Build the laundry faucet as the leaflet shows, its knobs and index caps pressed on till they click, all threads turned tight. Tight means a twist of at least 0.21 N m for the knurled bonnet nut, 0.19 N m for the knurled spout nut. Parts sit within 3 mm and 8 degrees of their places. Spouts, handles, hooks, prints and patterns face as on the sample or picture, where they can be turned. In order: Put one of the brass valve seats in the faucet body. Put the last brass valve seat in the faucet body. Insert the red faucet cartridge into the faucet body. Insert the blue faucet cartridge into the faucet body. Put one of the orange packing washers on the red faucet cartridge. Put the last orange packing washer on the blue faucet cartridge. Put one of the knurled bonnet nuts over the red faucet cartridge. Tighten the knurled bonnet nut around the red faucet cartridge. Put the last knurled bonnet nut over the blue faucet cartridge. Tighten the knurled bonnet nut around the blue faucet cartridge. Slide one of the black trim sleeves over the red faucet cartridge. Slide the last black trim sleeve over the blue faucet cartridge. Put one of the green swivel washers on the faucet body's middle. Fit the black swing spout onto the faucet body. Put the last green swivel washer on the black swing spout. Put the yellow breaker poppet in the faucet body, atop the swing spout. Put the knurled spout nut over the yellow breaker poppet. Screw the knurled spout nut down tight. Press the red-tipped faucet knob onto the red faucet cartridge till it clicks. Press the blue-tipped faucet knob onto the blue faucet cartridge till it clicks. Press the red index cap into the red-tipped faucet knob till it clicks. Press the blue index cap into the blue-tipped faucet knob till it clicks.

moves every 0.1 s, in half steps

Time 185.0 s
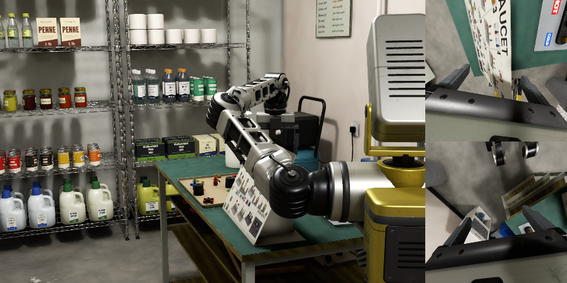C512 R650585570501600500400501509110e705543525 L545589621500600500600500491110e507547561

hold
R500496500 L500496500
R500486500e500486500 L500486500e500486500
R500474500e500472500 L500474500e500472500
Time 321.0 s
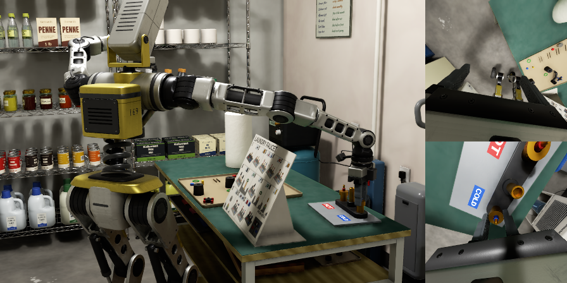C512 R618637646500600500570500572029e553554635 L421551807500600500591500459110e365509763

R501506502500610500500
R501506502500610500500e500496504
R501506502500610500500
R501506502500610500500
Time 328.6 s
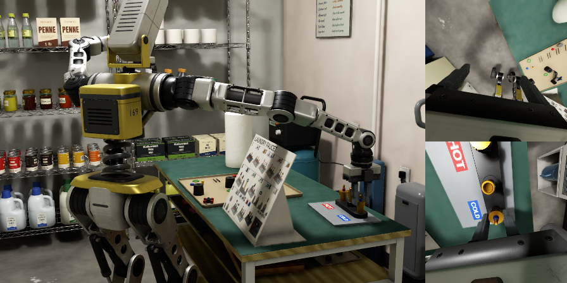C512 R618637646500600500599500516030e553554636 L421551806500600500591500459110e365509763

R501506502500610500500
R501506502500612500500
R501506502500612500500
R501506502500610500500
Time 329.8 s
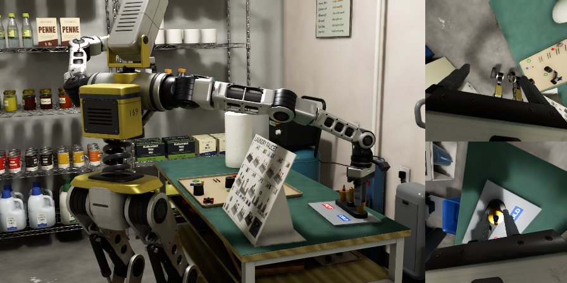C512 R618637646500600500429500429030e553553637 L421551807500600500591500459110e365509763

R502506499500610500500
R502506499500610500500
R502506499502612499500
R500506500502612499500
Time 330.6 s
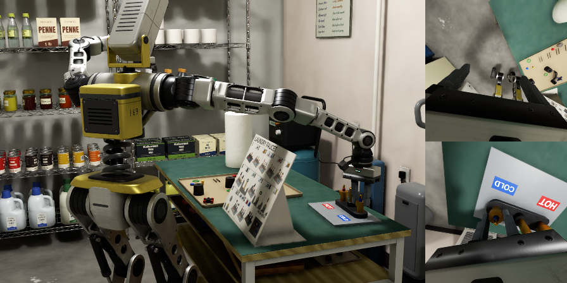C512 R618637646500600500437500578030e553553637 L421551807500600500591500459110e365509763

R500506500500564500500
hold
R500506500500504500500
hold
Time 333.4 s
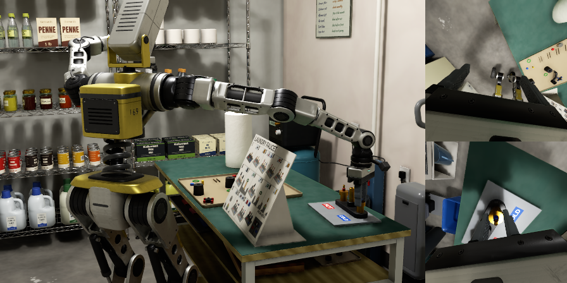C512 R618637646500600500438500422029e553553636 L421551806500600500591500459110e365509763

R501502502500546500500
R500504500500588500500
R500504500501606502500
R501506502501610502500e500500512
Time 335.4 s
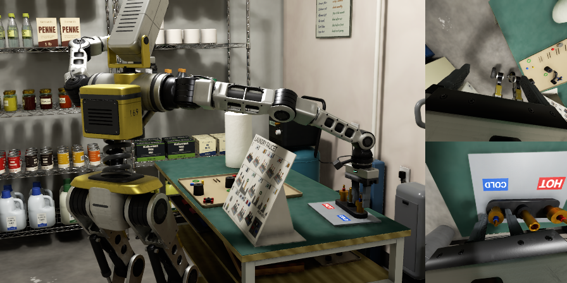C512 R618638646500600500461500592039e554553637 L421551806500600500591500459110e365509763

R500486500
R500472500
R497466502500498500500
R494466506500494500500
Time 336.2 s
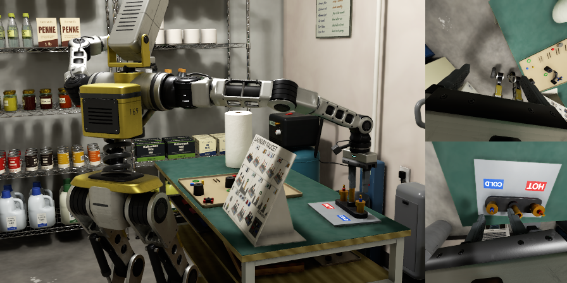C512 R617625649500600500453500588051e552545630 L421551806500600500591500459110e365509763

R481470519501478502500e491488473
R480470524500476500500
R479470527500476500500
R475470529501474502500
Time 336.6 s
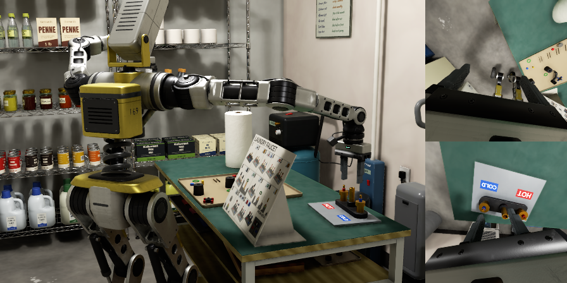C512 R612618654500600500437500578051e550544623 L421551806500600500591500459110e365508763

R459462544501458502500
R442452559500440500500
R433450567499432498500
R427458568500430500500
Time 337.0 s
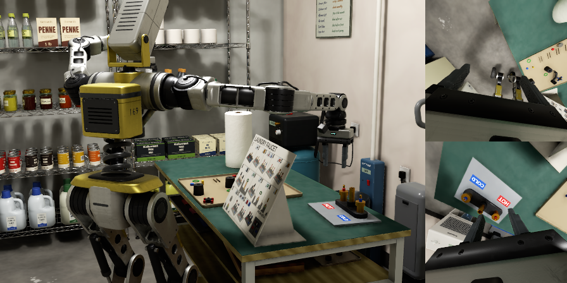C512 R599608667501600500410501543051e547546617 L421551806500600500591500459110e365508763

R421466567501428502500
R417470564501430502500
R415476564498430501500
R412480563498430501500
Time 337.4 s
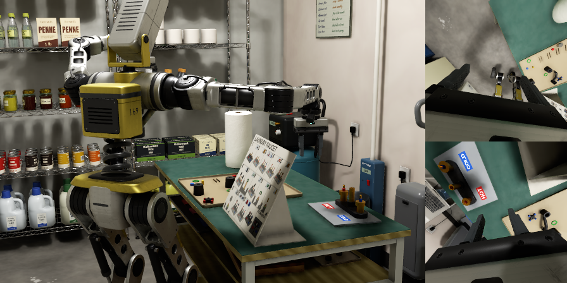C512 R581602681501600499401501489051e547546616 L421551806500600500591500459110e365508763

R411482561501430502500
R410484560501430502500
R409488558501430502500
R406490557501430502500
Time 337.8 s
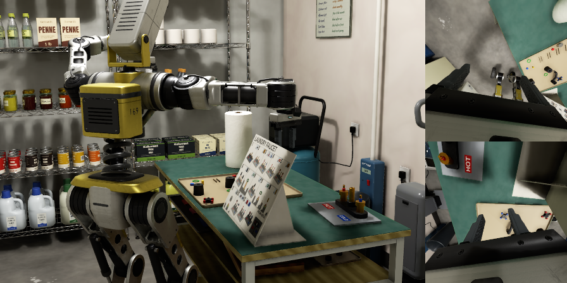C512 R560599693501600500420501440051e549543621 L421551806500600500591500459110e365508763

R407494554501432502500
R406496553498432501500
R404500549498430501500e516468561
R403504548501430502500e513462567
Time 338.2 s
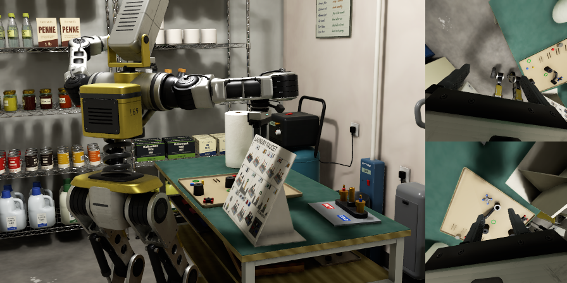C512 R539598705501600499463500407051e553538633 L421551807500600500591500459110e365509763

R403508545501432502500
R402512543501432502500
R400518540501430502500
R399524538501430502500
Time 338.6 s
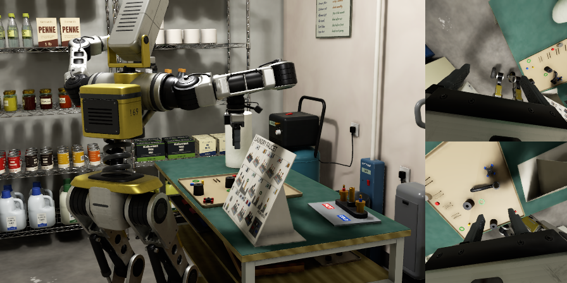C512 R517602713500600499515499401051e554531651 L421551806500600500591500459110e365509763

R401530534501430502500
R404538530503430501500e478492607
R408548526503432501500
R415558521500432500500
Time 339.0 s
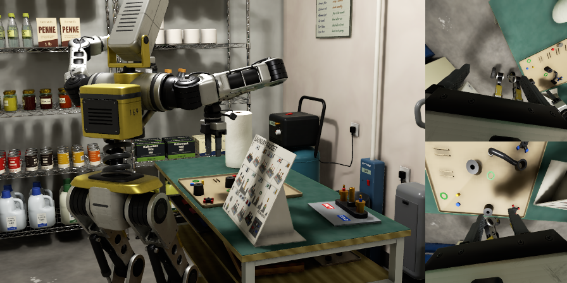C512 R496611719500600500564500423051e550529675 L421551806500600500591500459110e365509763

R426572517500430500500
R438584510501432502500
R458584504501442502500e468542559
R476576503501454502500
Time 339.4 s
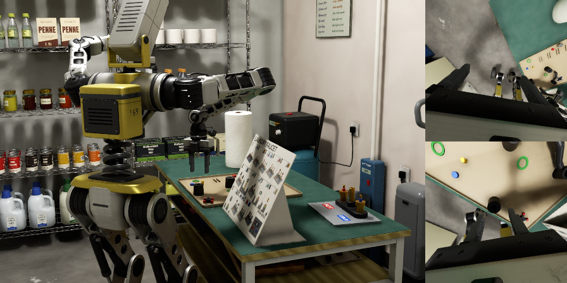C512 R484629721500600499592500461051e541538693 L421551806500600500591500459110e365509763

R489558502503472501500
R497538499502488499500
R502520499500496500500
R501508502
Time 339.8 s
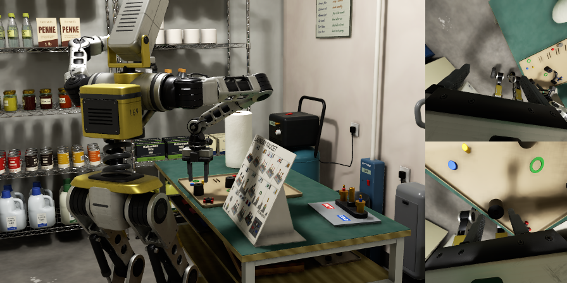C512 R483636721500600500596500471051e539544696 L421551806500600500591500459110e365509763

hold
R500502500
hold
hold
hold
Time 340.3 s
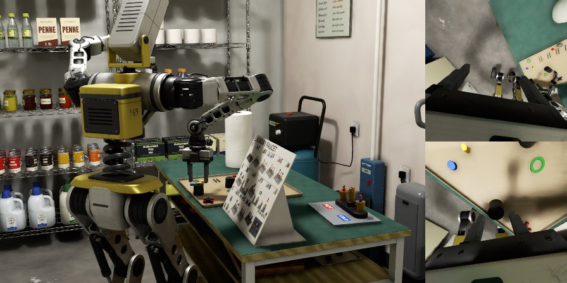C512 R483637721500600500596500471051e539544696 L421551806500600500591500459110e365509763

R500506500
R498516501
R498524501
R501526502
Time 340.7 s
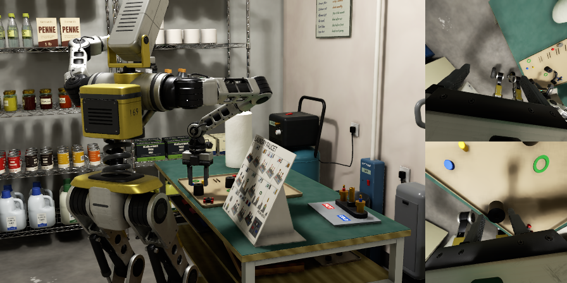C512 R483641721500600500596500470051e539546697 L421551807500600500591500459110e365509763

R500524500
R500518500
R500510500
hold
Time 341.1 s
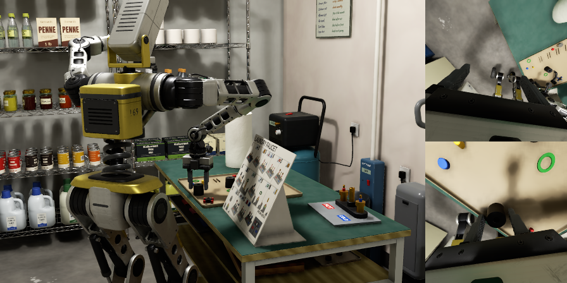C512 R483644721500600500596500470051e538549697 L421551806500600500591500459110e365509763

hold
R500500500500500500460
R500500500500500500460
R500500500500500500462
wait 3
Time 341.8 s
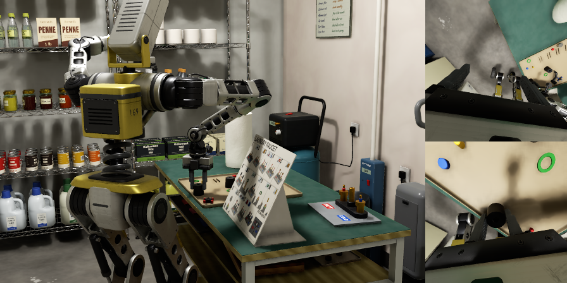C512 R483644721500600500596500470038e538549697 L421551806500600500591500459110e365509763

R500484500
R504468500
R519458500500502500500e514462484
R538454498500506500500
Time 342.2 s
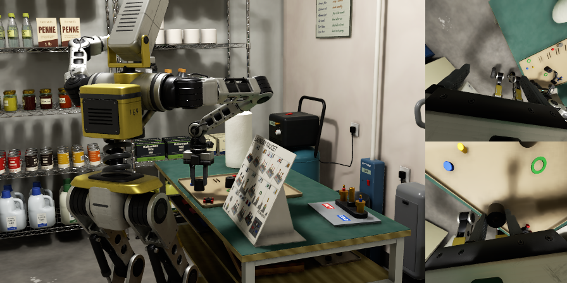C512 R484638721500600500595500470038e540544695 L421551806500600500591500459110e365509763

R567456494500510500500
R590460490500514500500e550484409
R601464485500516500500e547492396
R602468480500516500500
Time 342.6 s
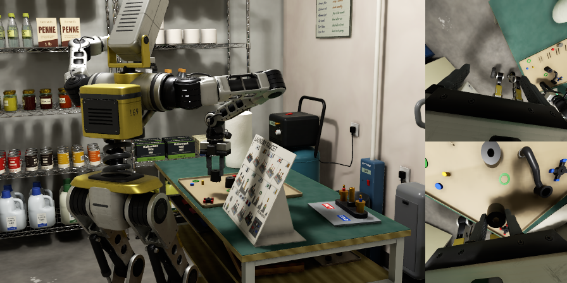C512 R503629719500600500592501461038e550539677 L421551806500600500591500459110e365509763

R603472477499518498500e527498399
R605478473499518498500e519510400
R607480472500518500500
R604480472500516500500
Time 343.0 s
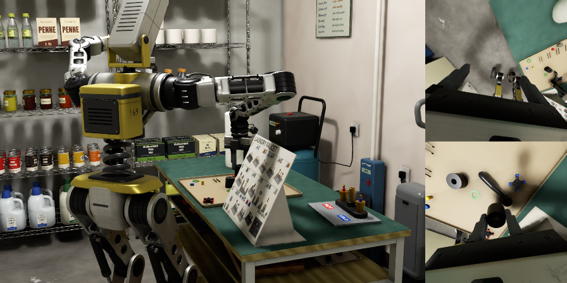C512 R526623714499600500586501449038e555540654 L421551807500600500591500459110e365509763

R602482468499516498500
R603484465499518498500
R605486464499518498500
R604486463500518500500
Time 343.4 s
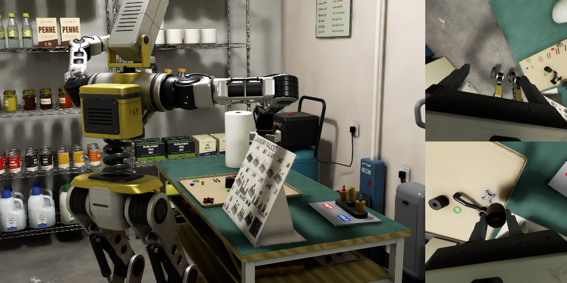C512 R549620707500600500578500438038e554541639 L421551806500600500591500459110e365509763

R603488461500518500500
R602488459499516498500
R601492457499516498500
R600494456499518498500
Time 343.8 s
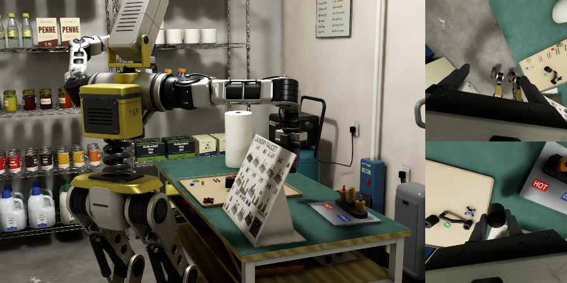C512 R572617698500600500570500428038e553542631 L421551806500600500591500459110e365509763

R598496454500518500500
R599496451502518499500
R598500450501518497500e503496510
R595504449499516498500e506492522 Le500496500
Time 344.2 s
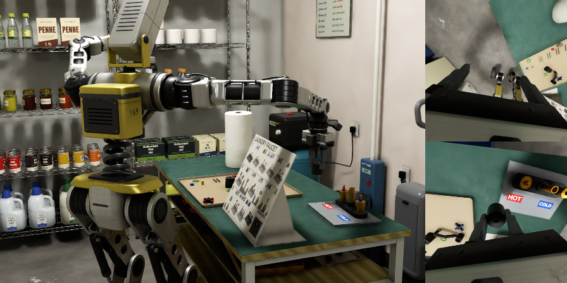C512 R594616688499600501559501419038e553542631 L421551806500600500591500459110e365508763

R589512450499514498500
R581518453499514498500
R558530465499510498500
R533538477499506498500
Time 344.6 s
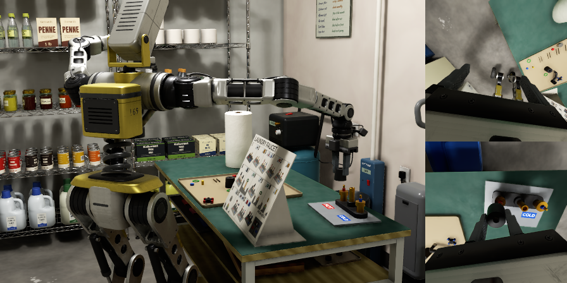C512 R610621678499600500551500414038e554543639 L421551806500600500591500459110e365508762

R514540489
R505534497
R502520499
R500508500
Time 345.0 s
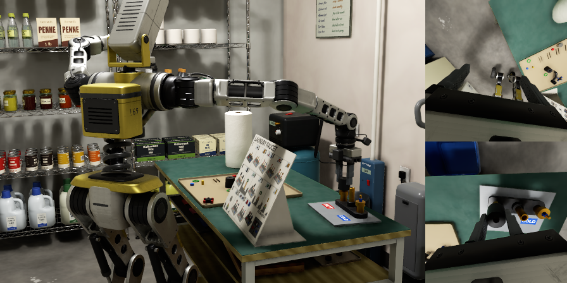C512 R613628677500600500550500413038e555546643 L421551807500600500591500459110e365508762

R500502500
hold
hold
hold
R500506500
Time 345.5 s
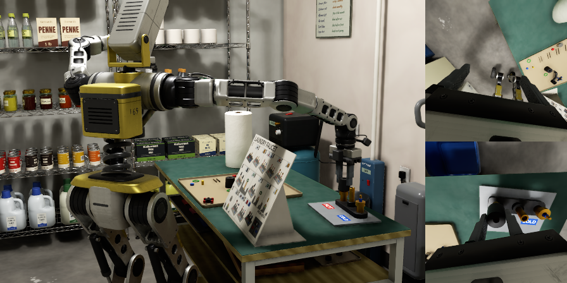C512 R613628677500600500550500413038e555546643 L421551806500600500591500459110e365508762

R500514500
R500514500
R500510500
hold
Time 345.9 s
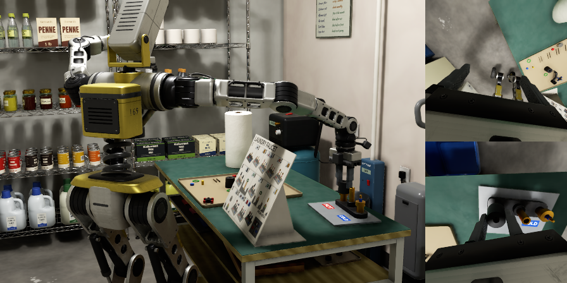C512 R612631677500600500550500413038e555547644 L421551806500600500591500459110e365508762

R500502500
hold
hold
R500512500
R500524500
